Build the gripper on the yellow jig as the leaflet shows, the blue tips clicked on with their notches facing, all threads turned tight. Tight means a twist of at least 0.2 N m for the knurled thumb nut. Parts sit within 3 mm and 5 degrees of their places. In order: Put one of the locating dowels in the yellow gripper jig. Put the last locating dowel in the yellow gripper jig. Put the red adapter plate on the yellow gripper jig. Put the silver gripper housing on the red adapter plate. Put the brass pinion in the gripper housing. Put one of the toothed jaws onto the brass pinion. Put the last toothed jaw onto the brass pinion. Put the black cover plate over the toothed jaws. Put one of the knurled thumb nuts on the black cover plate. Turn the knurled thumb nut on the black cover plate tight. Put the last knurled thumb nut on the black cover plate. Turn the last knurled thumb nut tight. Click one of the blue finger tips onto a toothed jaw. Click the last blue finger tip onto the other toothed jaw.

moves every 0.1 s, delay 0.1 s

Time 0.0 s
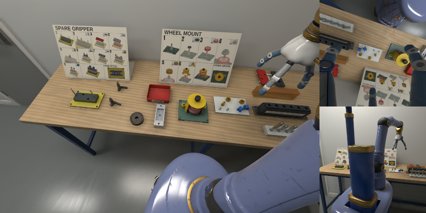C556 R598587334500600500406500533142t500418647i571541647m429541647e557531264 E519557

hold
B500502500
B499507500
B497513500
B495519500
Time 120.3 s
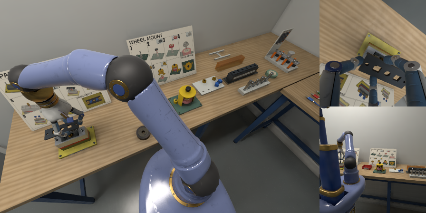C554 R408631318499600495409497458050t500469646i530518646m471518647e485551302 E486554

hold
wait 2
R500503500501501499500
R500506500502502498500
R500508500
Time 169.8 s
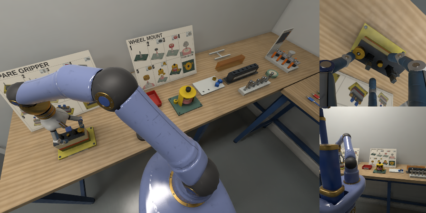C554 R401642316500600501411501454077t500450647i539523647m461522647e478557299 E486554

R506499482t500522496
R501499490t500526496
R499500499t500526495
R499499502t500525495
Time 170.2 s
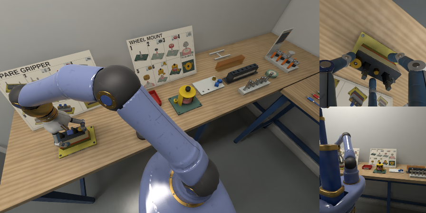C554 R403642314501600500410501457077t500450647i539523647m461522647e478555300 E486554

R499499499t500524495
R498499491
R499499487
R505499495t500516496
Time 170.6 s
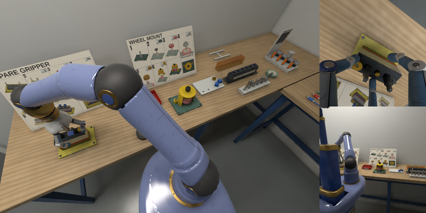C554 R405642312501600499409500459067t500466645i539523647m461522647e480554299 E486554

R511500507t500496501
R510499516t500484504
R505500517t500482504
R502500510t500484503
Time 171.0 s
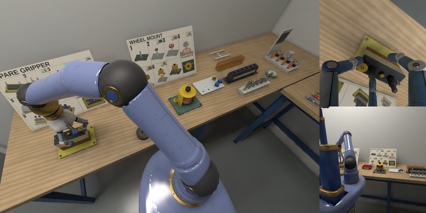C554 R408642315500600499409500458065t500468644i539523647m461522647e482552300 E486554

R501500503t500493501
Rt500498500
hold
R497500503
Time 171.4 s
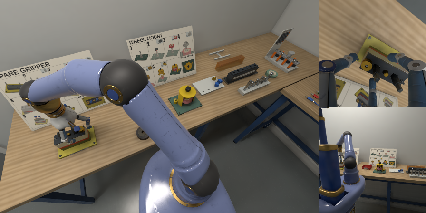C554 R408642317501600499409500458074t500454647i539523647m461522647e483552301 E486554

R491500510
R486500513
R483500509
R485500501
